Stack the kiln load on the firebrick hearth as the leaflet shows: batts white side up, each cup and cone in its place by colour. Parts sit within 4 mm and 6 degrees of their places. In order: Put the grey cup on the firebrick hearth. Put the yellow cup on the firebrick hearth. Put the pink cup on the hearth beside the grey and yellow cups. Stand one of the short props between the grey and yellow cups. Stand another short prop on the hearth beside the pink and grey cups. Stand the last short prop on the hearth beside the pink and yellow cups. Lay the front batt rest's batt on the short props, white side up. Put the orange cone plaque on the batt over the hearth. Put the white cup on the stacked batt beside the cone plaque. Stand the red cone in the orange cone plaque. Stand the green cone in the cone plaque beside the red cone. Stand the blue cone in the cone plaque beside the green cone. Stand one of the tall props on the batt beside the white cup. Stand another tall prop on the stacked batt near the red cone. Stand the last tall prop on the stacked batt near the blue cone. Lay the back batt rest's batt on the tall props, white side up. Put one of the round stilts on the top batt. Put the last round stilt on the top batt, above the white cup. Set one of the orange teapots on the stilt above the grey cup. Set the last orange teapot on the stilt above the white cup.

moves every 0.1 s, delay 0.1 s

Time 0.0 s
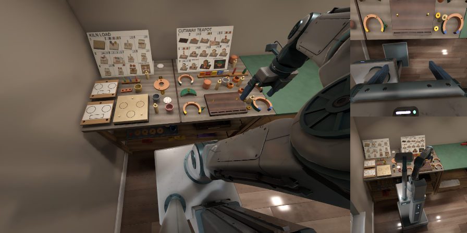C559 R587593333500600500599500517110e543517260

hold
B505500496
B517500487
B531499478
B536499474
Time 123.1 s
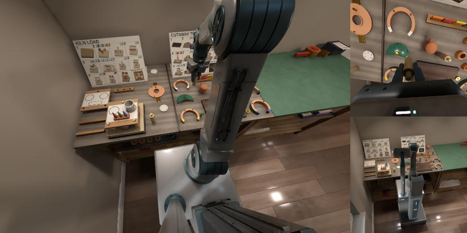C559 R534621391500600500590499543025e534523313

R439496484
R439497483
R439496483
R439496483
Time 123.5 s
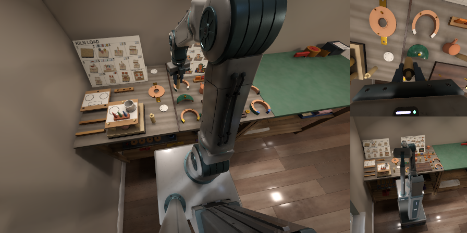C559 R505619383500600500591499543025e528521309

R439496484
R439497483
R439497483
R439497483
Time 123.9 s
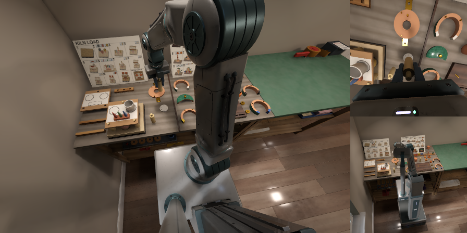C559 R479618376500600501590499543025e521522309

R439497483
R439498483
R439499483
R439502483
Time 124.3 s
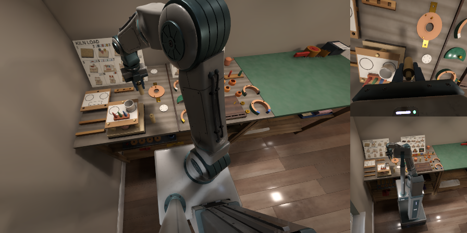C559 R453617369500600501591499543025e512525311

R442505484
R451510486
R464513489
R480511494
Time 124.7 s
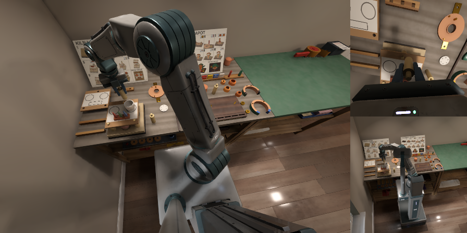C559 R433619363501600501591499543025e499531315

R492508498
R498504500
R500502500
hold
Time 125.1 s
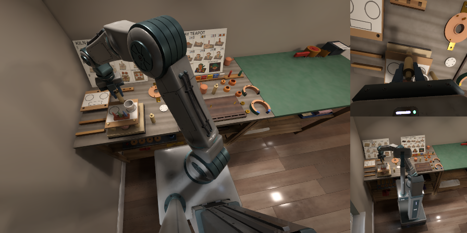C559 R427623362500600501590500543025e495534317

R501500500
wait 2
R500500500
R501502499
R502504498
R502505498
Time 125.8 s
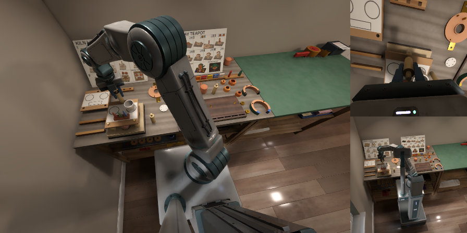C559 R427623362500600501590500543025e495534317

R501505499
R500505500
R500505500
R501506500
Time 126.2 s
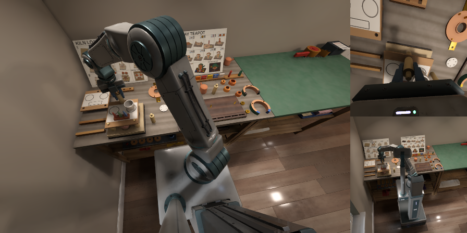C559 R427626361500600501590500543025e495534317

hold
R500500500
hold
hold
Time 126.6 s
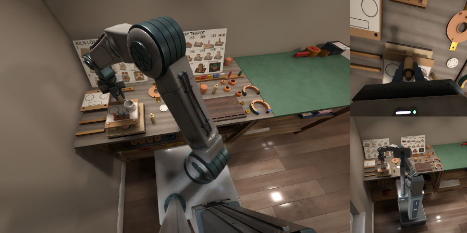C559 R427627361500600501590500543025e495534317

hold
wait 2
R500500500500500500510
hold
hold
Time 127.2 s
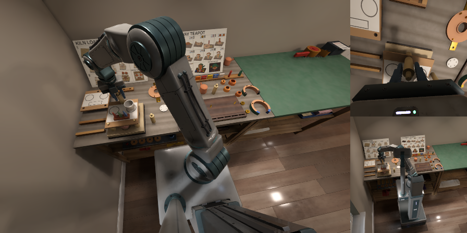C559 R427627361500600501590500543032e495534317

hold
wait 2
R500490500
R500480500
R500471500
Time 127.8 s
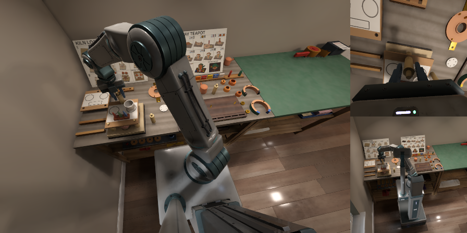C559 R427624361500600501590500543035e495534317

R500467500
R500456500
R505449501500500500506
R522456506
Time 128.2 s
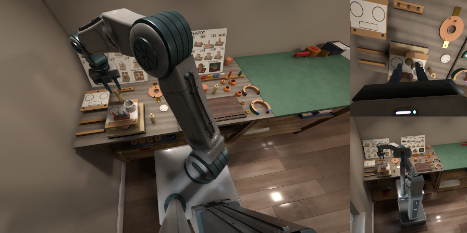C559 R427611361500600501590500543035e498531314

R541471512500500499514
R555491516
R559506516
R561513517
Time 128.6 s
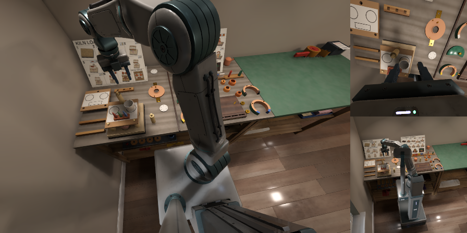C559 R445599366500600501591499542051e507525309

R561514517
R562515517500501500500
R561515517
R561514517
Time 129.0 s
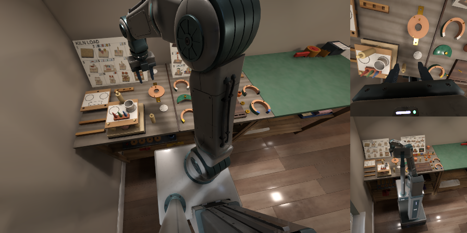C559 R471605373500600501591499542051e518521305

R561514517
R562515517
R561515517
R561515517
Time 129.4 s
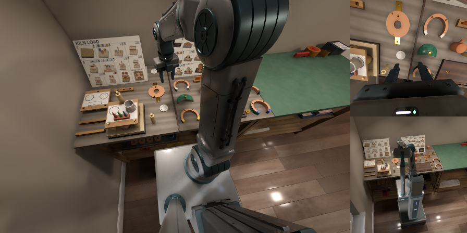C559 R497611380500600501591500542051e525520305

R561515516
R561515517
R561515517
R562515517
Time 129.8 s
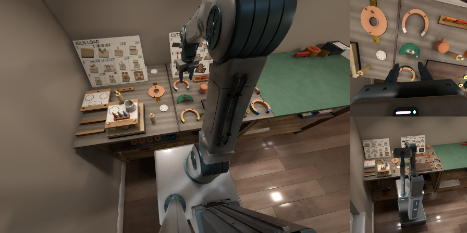C559 R523618387500600500591500542051e530521309

R562515516
R561515516
R561515517
R561515517
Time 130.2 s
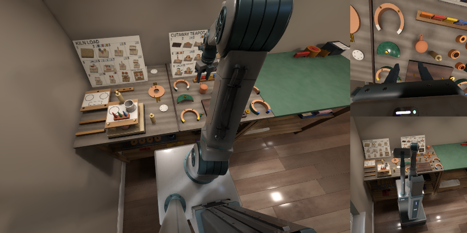C559 R549624394500600500591500542051e537524317

R559516516
R549518513
R537520510
R520516505
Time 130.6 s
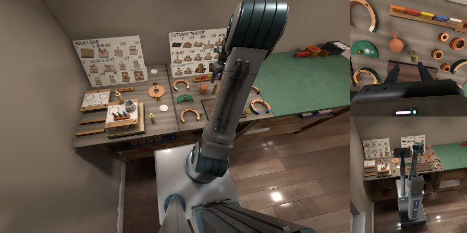C559 R570630400500600500591500542051e546530327

R508511502
R501505500500500499500
R500503500
hold
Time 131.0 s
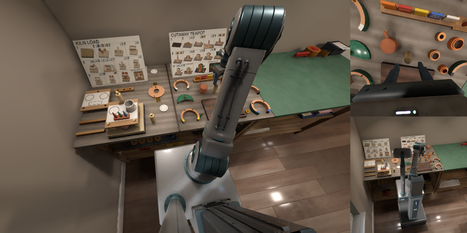C559 R575635401501600500591499542051e549533331

hold
hold
R499514501
R498529502
R498536502
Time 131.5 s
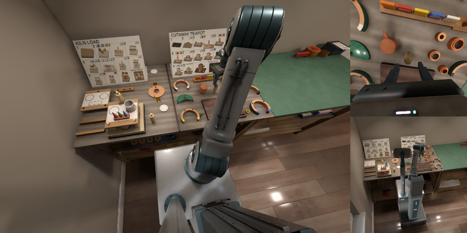C559 R575637402501600500591499542051e549534332

R499533501
R500524499
R500515499
R500506500
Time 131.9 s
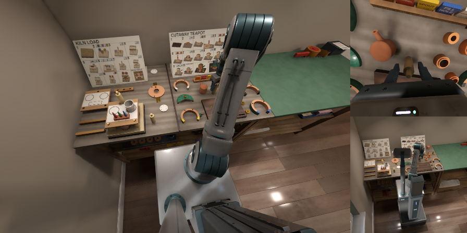C559 R574651402501600500591499542051e550539338

hold
hold
R500500499500500500465
hold
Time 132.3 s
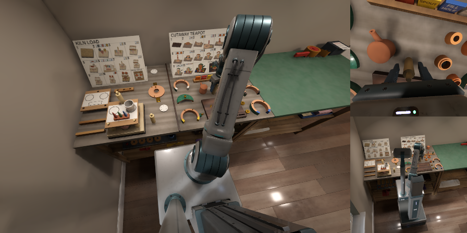C559 R574653402501600500591499542051e550540339

hold
hold
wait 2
R501488501
R500474500
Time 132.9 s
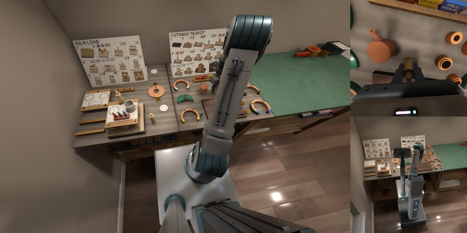C559 R574653402501600500591499542025e550540339

R496459498
R489452495
R473456488
R457466480
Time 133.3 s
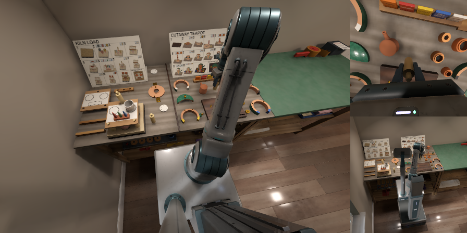C559 R573640401501600500591499542025e548533331

R446478474
R443485472
R442489472
R441489472500500501500
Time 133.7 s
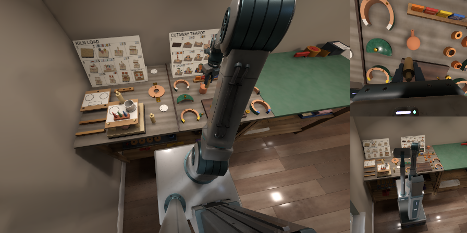C559 R552627391501600500591499542025e539524317

R440489472
R441489471
R441489471
R441489472
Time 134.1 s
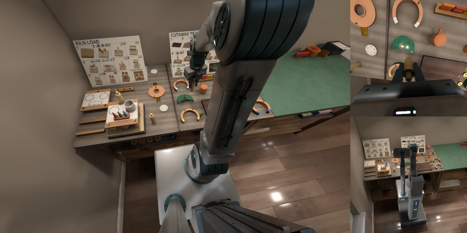C559 R527623379501600501591499542025e532519304

R441489472
R442489472
R442489471
R441489471
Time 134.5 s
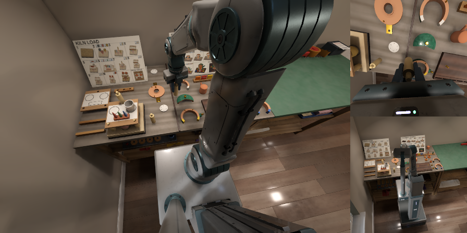C559 R502618367501600501591499542025e529517295

R441489472
R441490472
R442490472
R442489471
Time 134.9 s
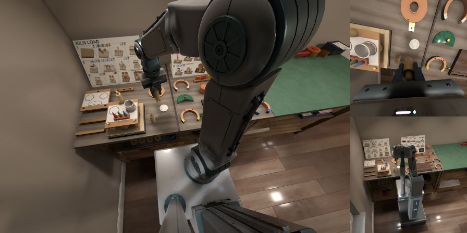C559 R477613355501600501591499542025e525517293

R441489471
R441490472
R442490472499499501500
R442490471
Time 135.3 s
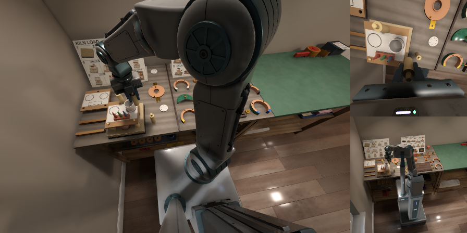C559 R453609343501600501591498542025e518519296

R442490471
R443493472
R449509475500500500500
R458526479
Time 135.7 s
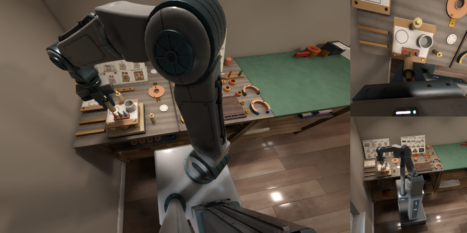C559 R428605331500600501591499543025e506523301

R475538487
R491539495
R501528500
R502514501
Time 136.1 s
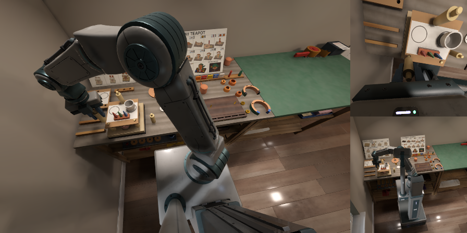C559 R416619325501600501590499543025e495529305

R501506501
hold
hold
hold
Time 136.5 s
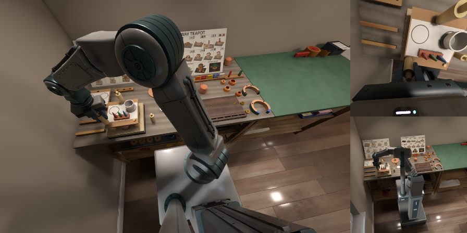C559 R416623325500600501590499543025e494530306

hold
R500501500
R501504500501500500500
R501506500
R500505500
R500505500
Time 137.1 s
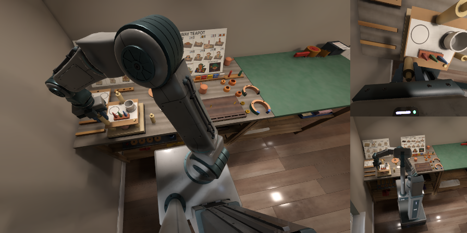C559 R416624326500600502590499543025e493530306

R500505500
R501505500
R501505500
R501506500
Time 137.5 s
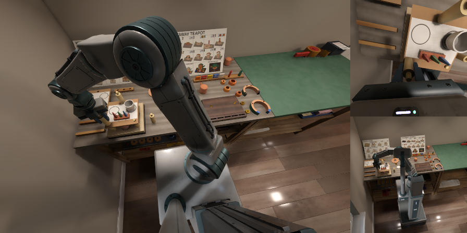C559 R416626325500600502590499543025e493530306

hold
R500500500
hold
hold
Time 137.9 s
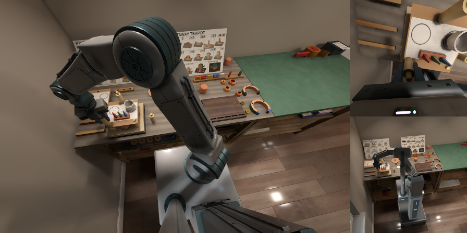C559 R416627325500600502590499543025e492531306

hold
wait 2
R501500500500500500510
hold
hold
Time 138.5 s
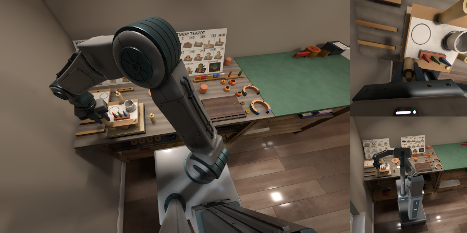C559 R416627325500600502590499543035e492531306

hold
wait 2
R500490500
R500479500
R500470500
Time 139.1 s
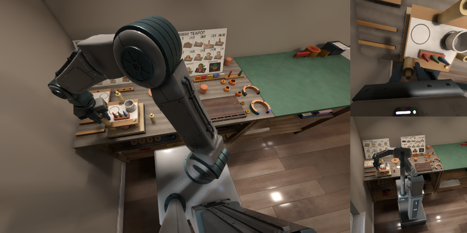C559 R417626325500600502590499543035e493530306

R500465500
R500457500500499500500
R503452501500497500505
R519463506499495500500
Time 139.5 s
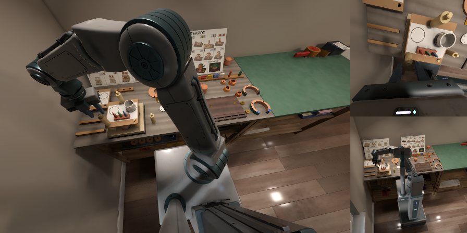C559 R417608325500600502590499544035e497527303

R536482512499495499505
R547504516500494499500
R549521516500494500505
R549530516500494500500
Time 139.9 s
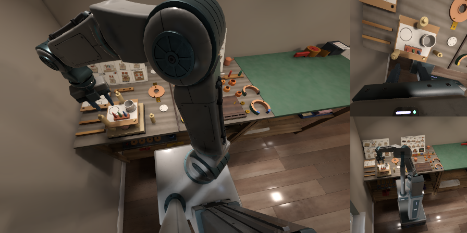C559 R432604330500600501586499551050e508522299

R550531517500494500500
R550531516500494500500
R550531516500494499500
R548532516500494499500
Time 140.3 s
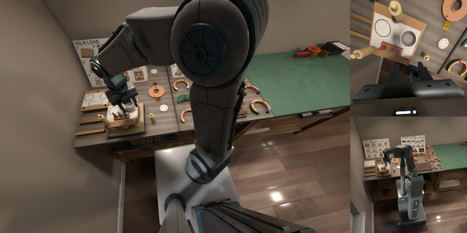C559 R453617337500600501581499558050e517519295

R544534515500495499500
R533533511500496500500
R520530506
R509521503500499500500
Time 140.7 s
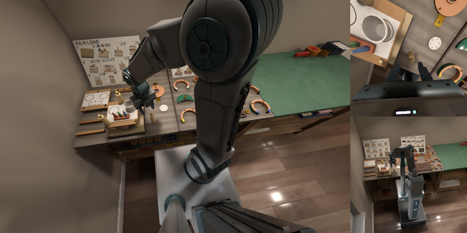C559 R469631342500600501577499564050e520519297

R503512501
R501505500
hold
hold
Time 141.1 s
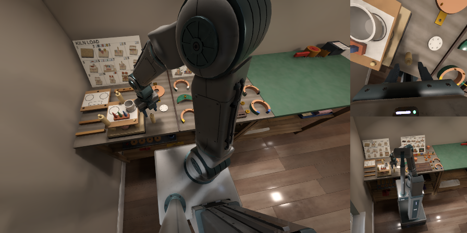C559 R470636343501600500576499564050e519520300

R500500500
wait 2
R500514500
R500528500
R501535500500500499500
R501532500
